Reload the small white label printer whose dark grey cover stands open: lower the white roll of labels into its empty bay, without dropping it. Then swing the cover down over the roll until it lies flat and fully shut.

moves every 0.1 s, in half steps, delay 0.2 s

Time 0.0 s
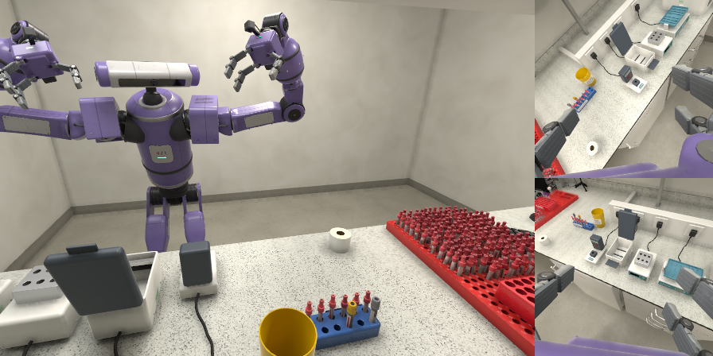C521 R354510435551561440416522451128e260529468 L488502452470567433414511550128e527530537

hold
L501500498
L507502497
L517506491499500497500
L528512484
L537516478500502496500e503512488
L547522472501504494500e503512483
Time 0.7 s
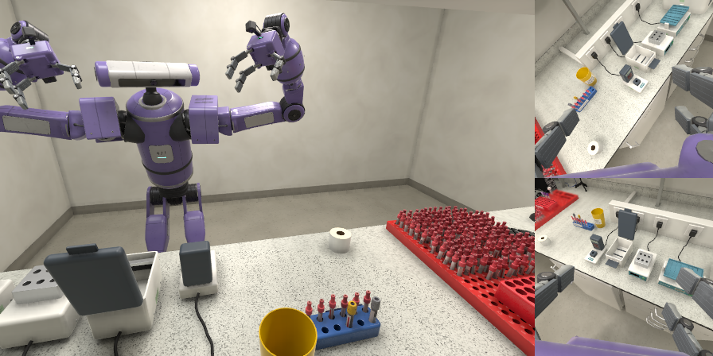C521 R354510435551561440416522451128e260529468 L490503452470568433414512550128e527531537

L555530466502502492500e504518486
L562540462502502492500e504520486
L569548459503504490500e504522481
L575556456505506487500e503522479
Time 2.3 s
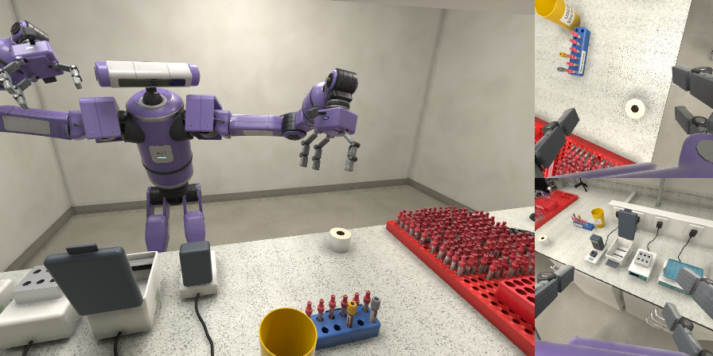C521 R354510435551561439416522451128e260529468 L544563422484592465444521580128e528546513

L532564501521520485500e493500468
L528556503520520486500e493498473
L526546506517518487500e495494476
L522536506516516489500e494496478
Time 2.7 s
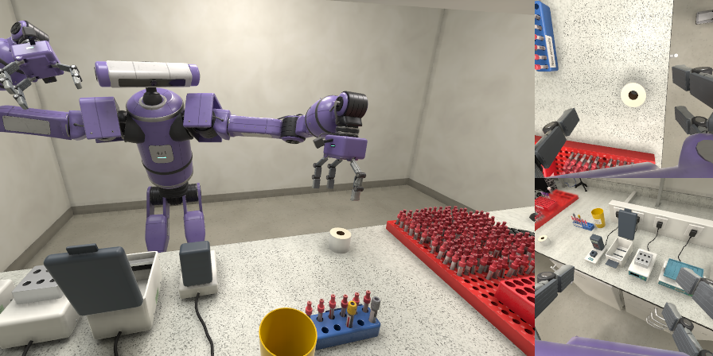C521 R354510435551561440416522451128e260529468 L552580421491598483462512592128e527547505

L518526506513514489500e496498479
L514520504511510493500e495500485
L510514503508506495500
L506506501504504498500
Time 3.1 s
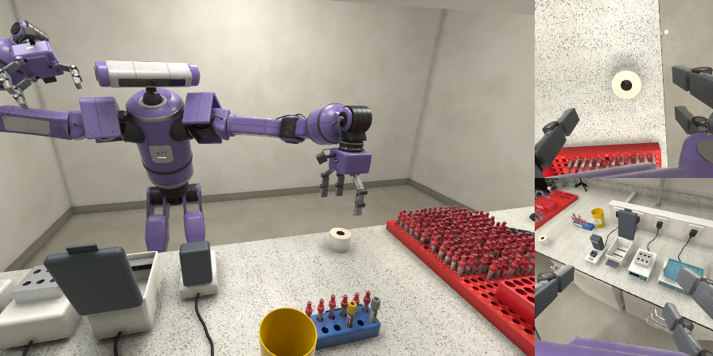C521 R354510435551561440416522451128e260529468 L557588422498600496475503597128e525547500

L502502501
hold
hold
hold
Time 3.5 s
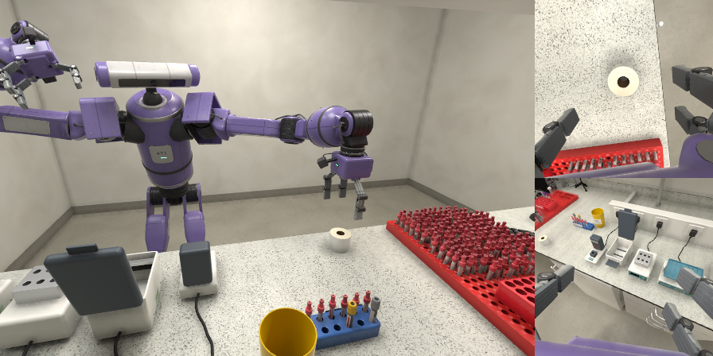C521 R354510435551561440416522451128e260529468 L558590423500600500478500598128e525547498

L497520498500500500460
L493544496
L491562495
L493566496
L494562499
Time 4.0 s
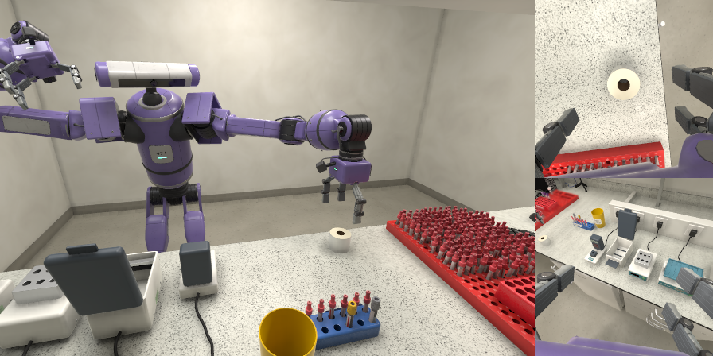C521 R354510435551561440416522451128e260529468 L557595422500600500478500598128e525549498

L496554500
L498542499
L500532500
L500520500
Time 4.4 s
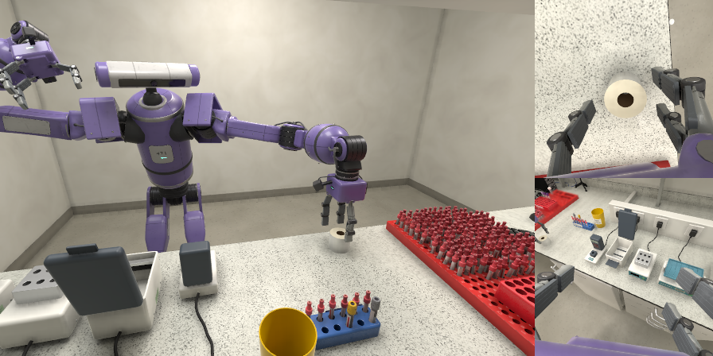C521 R354510435551561440416522451128e260529468 L556608422500600500478500598088e525554500

hold
hold
L500498500500500500462
hold
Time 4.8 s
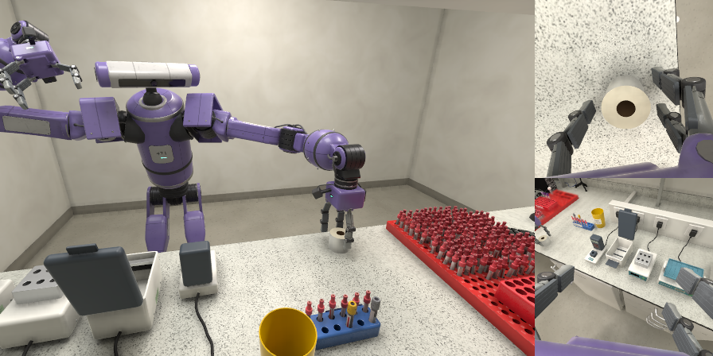C521 R354510435551561440416522451128e260529468 L556613422500600500478500598088e525556500

hold
hold
hold
hold
hold
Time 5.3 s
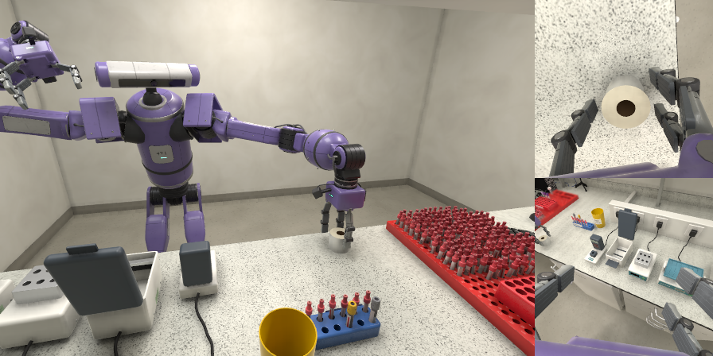C521 R354510435551561440416522451128e260529468 L556613422500600500478500598075e525556500

hold
hold
hold
L498472499
L495442497
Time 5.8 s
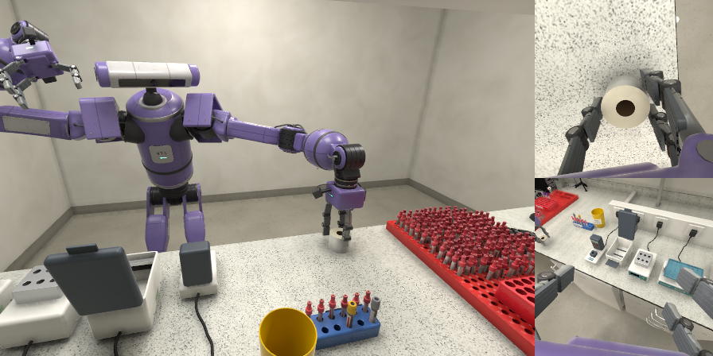C521 R354510435551561440416522451128e260529468 L556613422500600500478500598059e525556500

L491414495
L487400495
L484394492
L474400489
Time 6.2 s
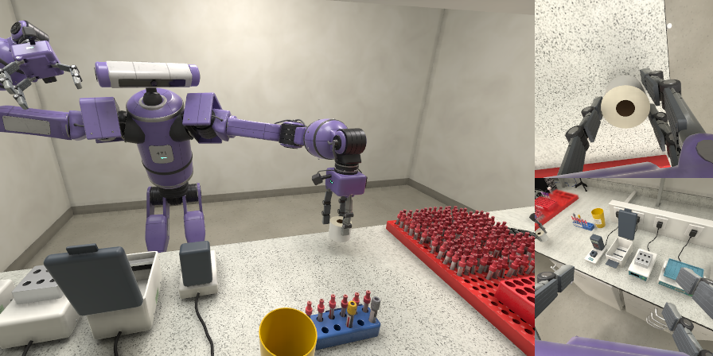C521 R354510435551561440416522451128e260529468 L555599421500600500478500598059e525551499

L454412480e494450483
L434426470e492446486
L418448462e490460478
L408470459e489474472
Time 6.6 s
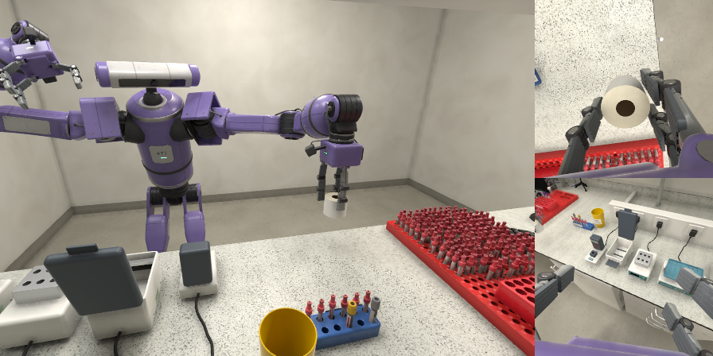C521 R354510435551561440416522451128e260529468 L547578417500600500478500598059e524542495

L405490457e487488467
L403496456e486490466
L401500455e482496459
L401498455e479492457
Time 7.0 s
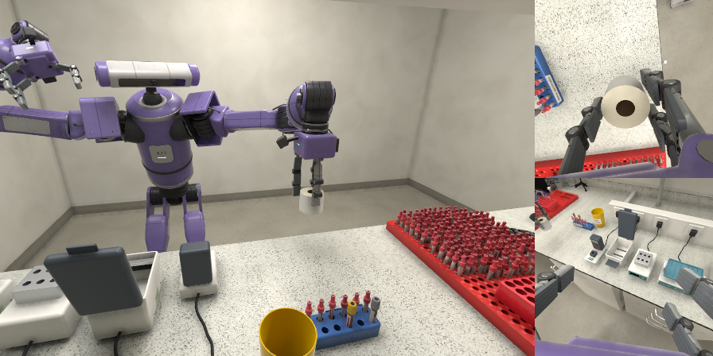C521 R354510435551561440416522451128e260529468 L527573408500600501478500598059e522535490

L400500457e476492455
L403498456e473494451
L402502458e470496449
L403500456e465492449
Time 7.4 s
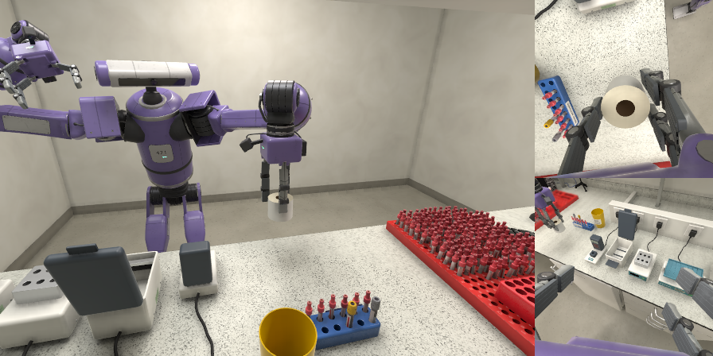C521 R354510435551561439416522451128e260529468 L505572399500600500478500598059e517533480

L401492455e460490446
L400502457
L401500455e450496442
L403498456e447482445
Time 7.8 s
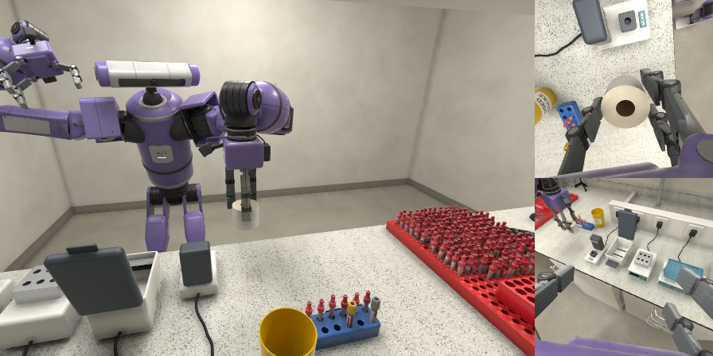C521 R354510435551561440416522451128e260529468 L484573389500600501478499598059e510532468

L402500458e443486447
L402500458
L403500456
L404504454
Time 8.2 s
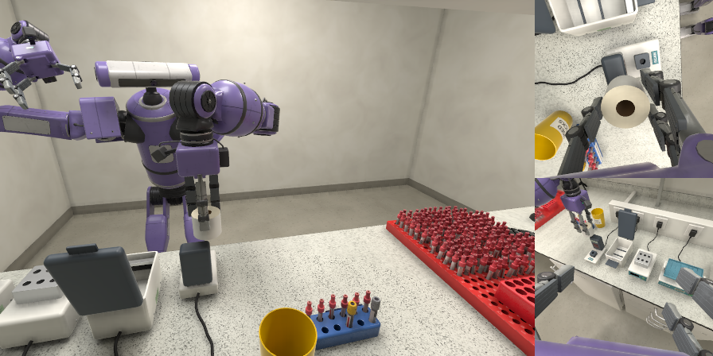C521 R354510435551561439416522451128e260529468 L462573379500600501478499598059e498530455

L404512454
L406522455
L413534458
L425540462
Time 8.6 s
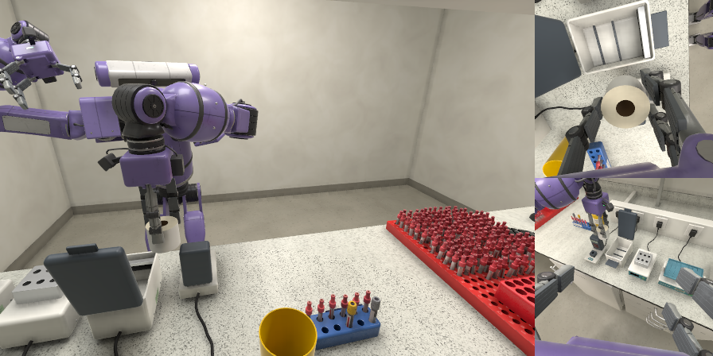C521 R354510435551561439416522451128e260529468 L441575369500600501478499598059e481530443

L443536471
L463524480
L483510490
hold
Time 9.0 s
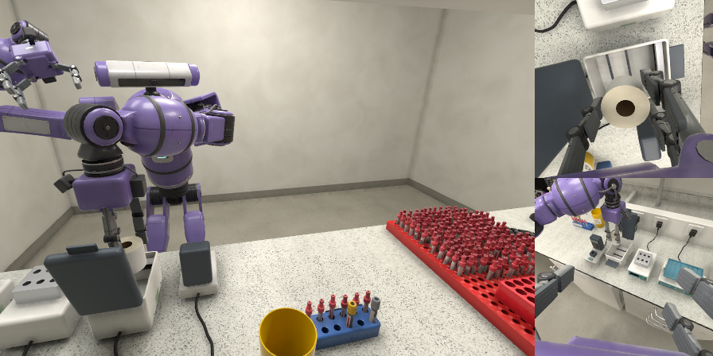C521 R354510434551561440416522451128e260529468 L426582362500600501478499598059e465533436

hold
hold
hold
hold
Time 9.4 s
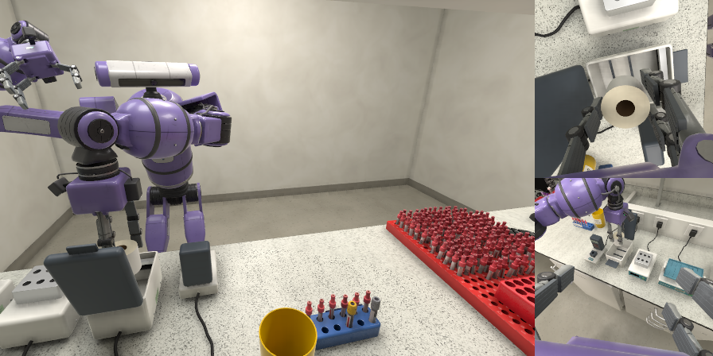C521 R354510435551561440416522451128e260529468 L425583361500600500478500598059e462534435

L494524499
L489546498
L491562499
L497564498
L500566500
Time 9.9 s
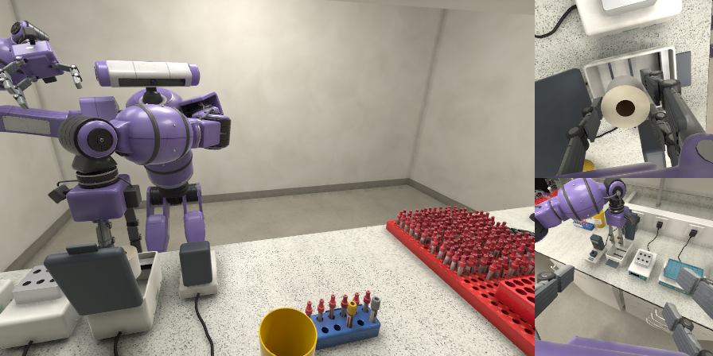C521 R354510435551561440416522451128e260529468 L424588361500600500478499598059e462537435

L500560500
L500548500
L500534500
L500524500
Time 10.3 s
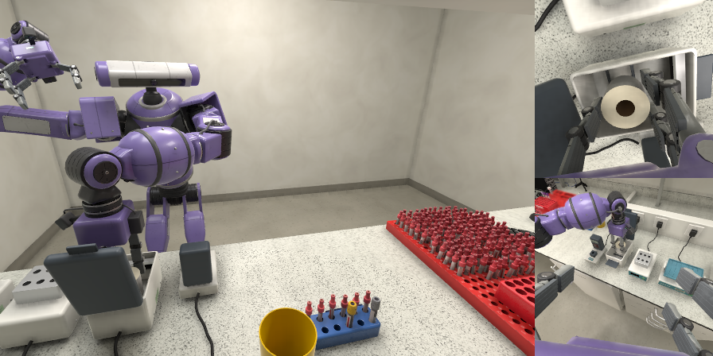C521 R354510435551561440416522451128e260529468 L423602361500600500478500598059e462544435

L499518502500500500510
L500510500
hold
hold
